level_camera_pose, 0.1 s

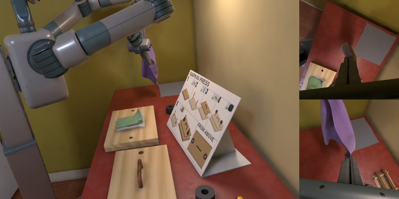R -46 296 1359, 27 81 52, 89 0 -45, 2. L -66 171 1531, 0 100 1, 82 0 57, 2. Base. Camera 565, -5 36 93, 99 14 0
R489574590527581552589500455002 L483543633500600501582500557002 B500500500

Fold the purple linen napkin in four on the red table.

R489570585519587546593500462000 L485546633500600501589500545000
